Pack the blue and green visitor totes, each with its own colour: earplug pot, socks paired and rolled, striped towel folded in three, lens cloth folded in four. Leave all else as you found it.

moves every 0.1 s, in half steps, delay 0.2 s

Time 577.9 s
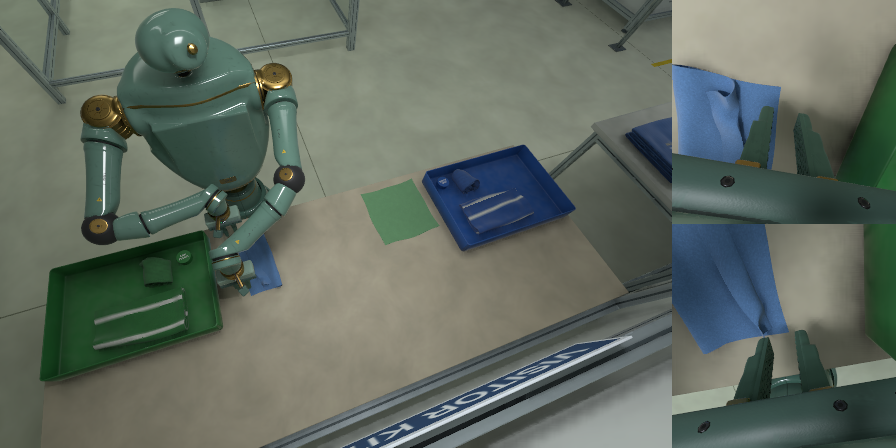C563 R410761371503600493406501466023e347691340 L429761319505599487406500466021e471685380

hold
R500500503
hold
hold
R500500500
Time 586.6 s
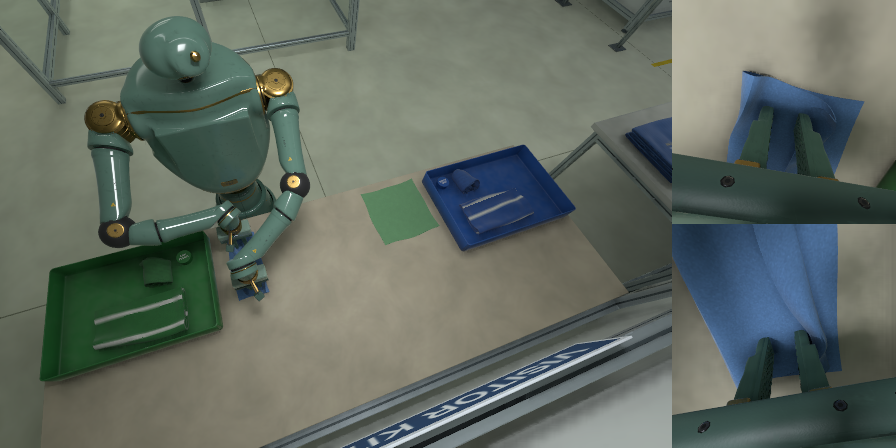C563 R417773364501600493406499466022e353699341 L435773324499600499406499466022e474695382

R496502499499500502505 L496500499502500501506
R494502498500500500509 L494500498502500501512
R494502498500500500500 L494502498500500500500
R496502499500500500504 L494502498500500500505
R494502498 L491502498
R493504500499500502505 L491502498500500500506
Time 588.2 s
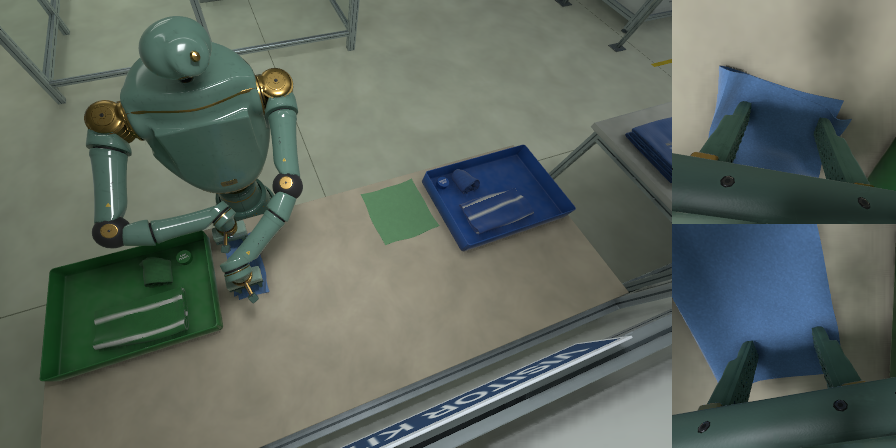C563 R414773363502600493406499466054e349698340 L431773323499600500406499466062e468695381

hold
hold
hold
R497496500 L500496500500500500500
R496490502 L501488498
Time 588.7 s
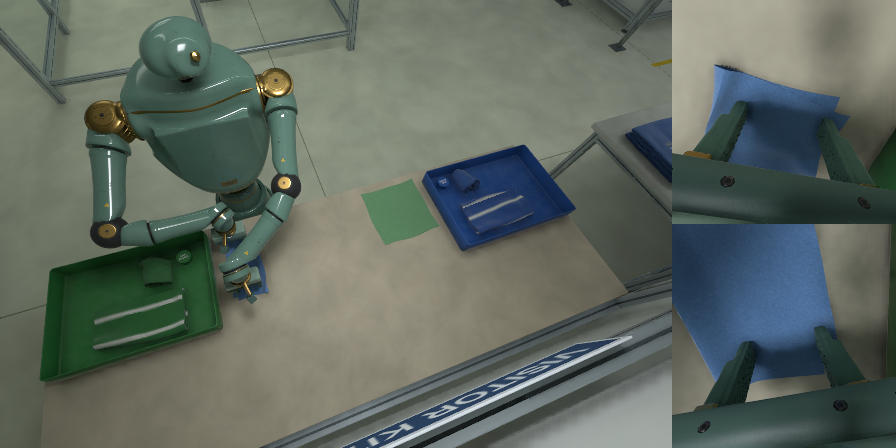C563 R413773362502600493406499466058e348698340 L429773322499600499406499466068e467695381

R498478503500498500500 L502476497501500498500
R498470506501496498497 L505470496501504498497
R498472503501490498500 L508474499500512500500
R497480500500484497500 L514482501496520502497e528484499
R497486498500478497500 L519488502495526504500
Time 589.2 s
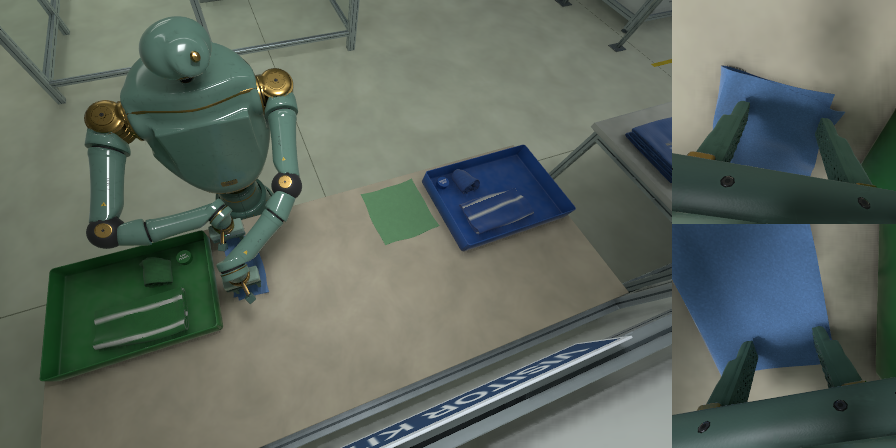C563 R412769363502600493407500465055e347696339 L430769321500600500405500468065e468693380

R495490496498474496500 L520490503495530504497
R495490496498472496500 L520492503495532504500
R496490495498470496496 L520492503495534504497
R496490495500470497500 L520494503495534504500
R495490496500472497500 L520494503495532504497
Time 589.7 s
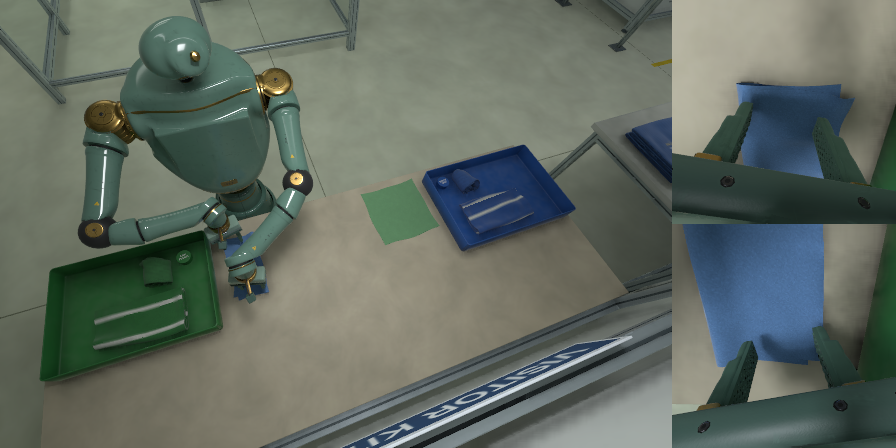C563 R411765362507600493416502445055e343694339 L435766322497600496400496493056e476691381

R495490496500472497500 L520494503494532501500
R495490496498472496496 L520492503494532501497
R495490496498472496500 L519492505495534504500
R495490496498472496500 L522492504495532504497
R496490495498472496500 L520494503495532504500
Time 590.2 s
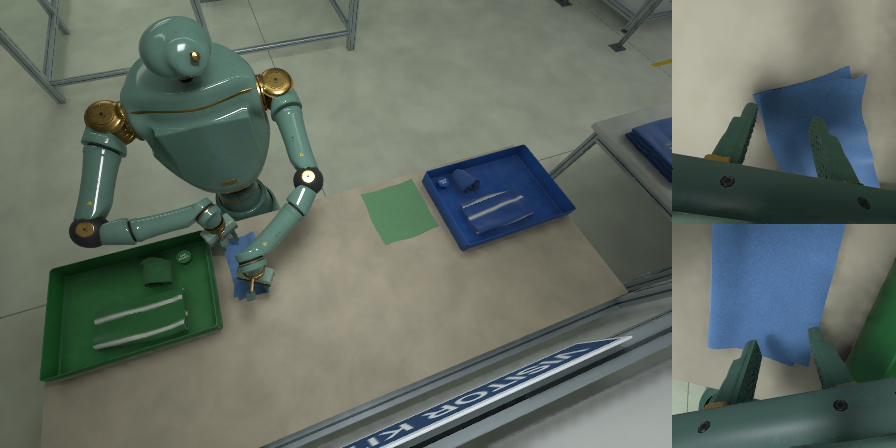C563 R410763361512599495434504425047e339692338 L441764322493599492403495523050e484692384

R495490496500472497496 L520492503495532504497
R495490496500472497500 L519492505495534504500
R495488496498472496500 L519494505495534504497
R496488495498472496500 L519494505495532504500
R498490493500472497496 L519494505495532504497
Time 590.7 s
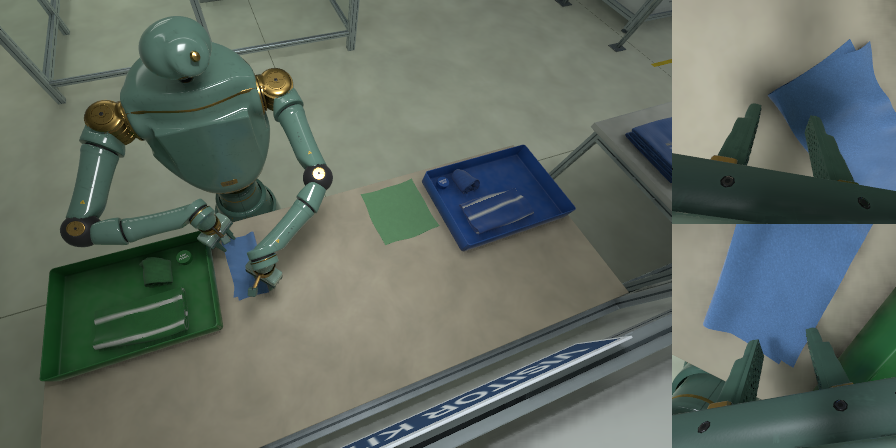C563 R409760359516599497455505411043e334691338 L446762323487599491415494552041e491692388

R503496477500470497500 L513494503495530504500
R510500457499470494497 L506498502496528502497
R516504439499468494500 L497500500496526502500
R519506429498468496497 L493500502496526502500
R523506424498466496500 L493502502496524502500
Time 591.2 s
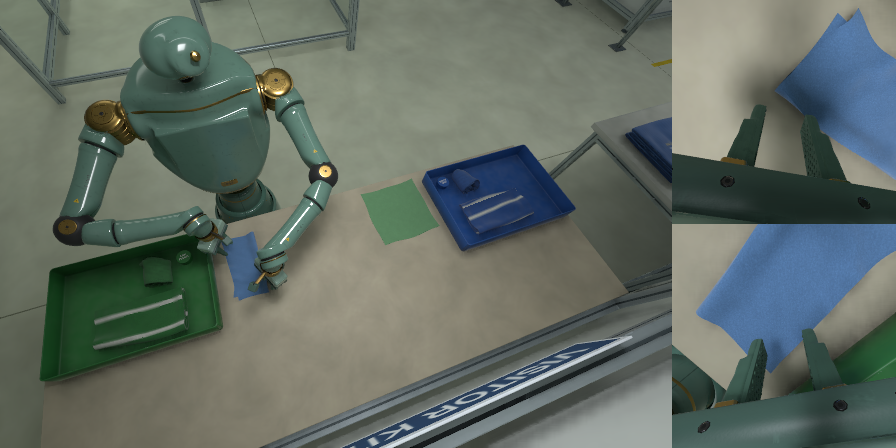C563 R410759353520598501481505402036e330690338 L449762324482598491432494573035e495694390

R523506424498466496500 L493502502496524502495
R522506426498466493500 L492502501495524504500
R522506426498466493495 L492502501495524504497
R523506424496468495500 L494502501496524502500
R522508429498468496500 L494500501496524502500e500498497
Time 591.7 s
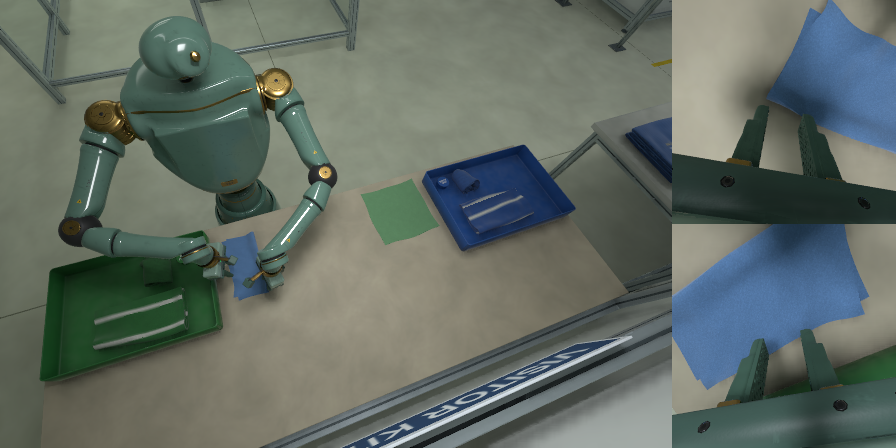C563 R416761333523597507511504401028e333691338 L447762324478597492450496587027e495695391

R518506441498474496500 L495500504496520502500
R513504457498480496500 L496500502497514500500
R507500478
R500500493497496500503 L499498502500502500503
hold
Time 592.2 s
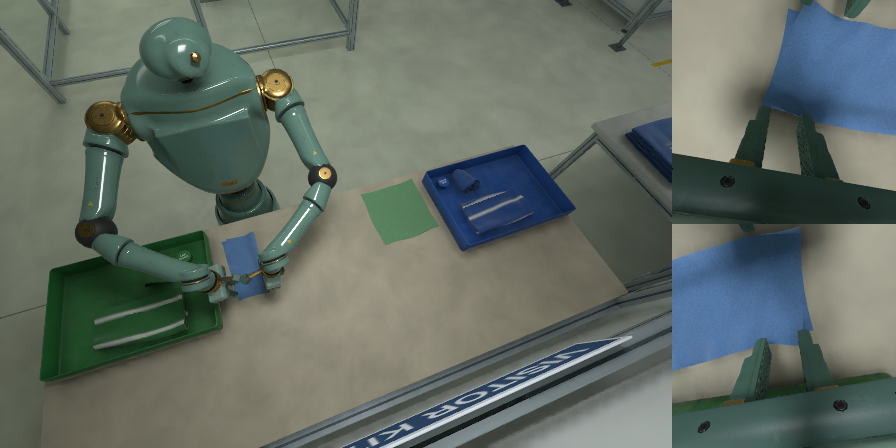C563 R421763318524596511534502406028e342693338 L446763324475597493466498594027e495696391

R500498500500500500495 L502500501500500500496
L500500500
hold
hold
hold
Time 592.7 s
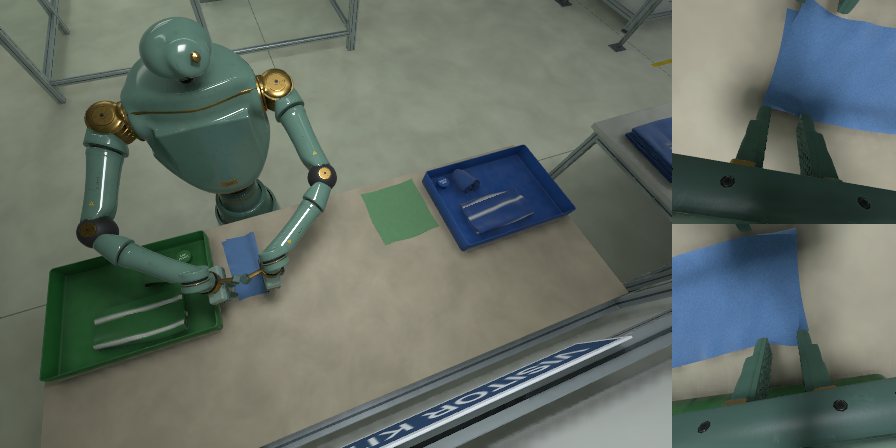C563 R421763317524597511534502406026e343693338 L446763324475597493466498594026e494696391

R506508499 L497506498
R511516496500500500505 L493516492500500500505
R515522491 L490524487
R515524491 L488524486
R509524495 L492524491502500501500
R504522498 L497522498
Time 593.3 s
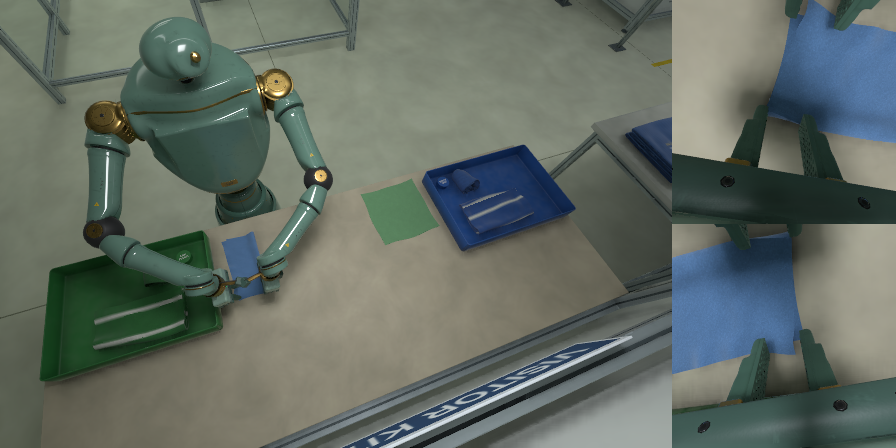C563 R423766316523597511535502406031e346695339 L444766322475597493466498594031e491697390

R503520500500500500500 L500520500
R502520501 L499520502
R500518503 L499520502
R498516499 L503522502
R500508500
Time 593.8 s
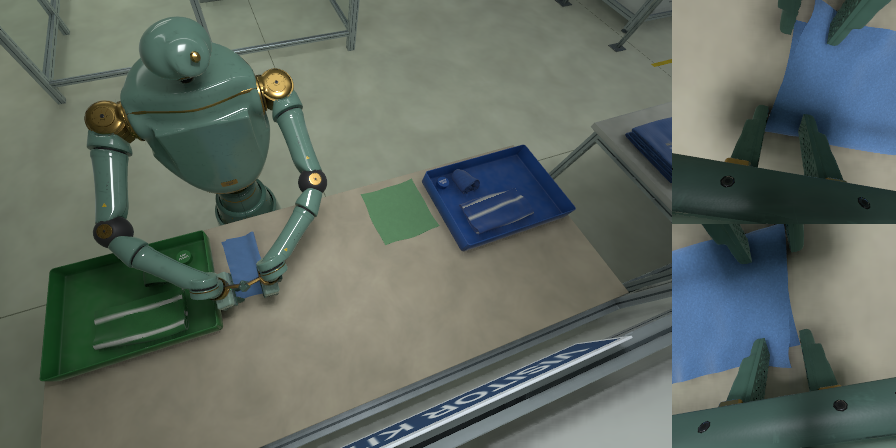C563 R424772315523597511535503406031e350698340 L444772321475597494466497594031e487700389

hold
L500504500
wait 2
R499496502 L500494500
R500486500 L502486501
R507482500 L505482504
